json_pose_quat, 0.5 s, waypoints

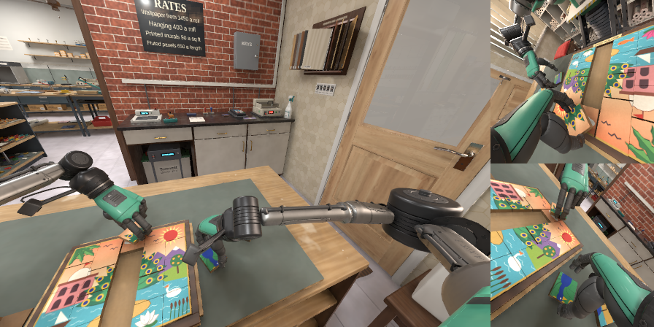R 435 -70 46, 0 0 -100, 92 38 0, 73, tips 15 3 124, 24 91 125, 7 91 126, -10 40 66, -22 39 59. L 558 128 64, 14 -11 -98, 67 75 1, 52, tips 16 -14 124, 24 -81 126, 6 -80 125, -10 -41 57, -22 -42 52. Base. Camera 147 -34 467, 82 -34 -47, -36 -93 5
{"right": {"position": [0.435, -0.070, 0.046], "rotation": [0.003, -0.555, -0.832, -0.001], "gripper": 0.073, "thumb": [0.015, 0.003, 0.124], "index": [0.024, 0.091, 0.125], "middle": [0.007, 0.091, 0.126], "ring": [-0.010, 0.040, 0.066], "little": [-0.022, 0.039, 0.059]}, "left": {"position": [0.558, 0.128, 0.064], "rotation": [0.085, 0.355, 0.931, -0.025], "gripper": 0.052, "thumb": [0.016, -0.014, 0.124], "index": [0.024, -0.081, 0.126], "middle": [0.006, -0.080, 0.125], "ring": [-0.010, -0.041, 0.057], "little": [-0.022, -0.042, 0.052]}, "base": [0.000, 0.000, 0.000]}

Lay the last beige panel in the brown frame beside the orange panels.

{"right": {"position": [0.435, -0.069, 0.046], "little": [-0.021, 0.039, 0.058]}, "left": {"position": [0.478, 0.137, 0.058], "rotation": [0.063, 0.681, 0.727, -0.057], "gripper": 0.037, "thumb": [0.016, -0.022, 0.123], "index": [0.023, -0.078, 0.125], "middle": [0.006, -0.076, 0.124], "ring": [-0.010, -0.042, 0.057], "little": [-0.021, -0.041, 0.052]}, "base": [0.000, 0.001, 0.000]}
